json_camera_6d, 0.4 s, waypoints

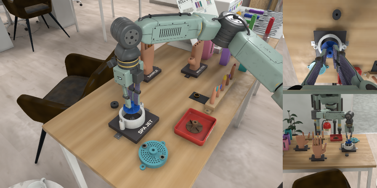R -36 24 707, 2 77 64, 62 -51 60, 17. Base. Camera 579, -3 -77 -64
{"arm": {"position": [-0.036, 0.024, 0.707], "rotation": [-0.787, -0.380, 0.486, 0.617, -0.512, 0.598], "gripper": 0.017}, "base": [0.000, 0.000, 0.000]}

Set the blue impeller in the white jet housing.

{"arm": {"position": [-0.035, 0.061, 0.739], "rotation": [-0.787, -0.378, 0.488, 0.616, -0.513, 0.597], "gripper": 0.000}, "base": [-0.001, 0.000, 0.000]}
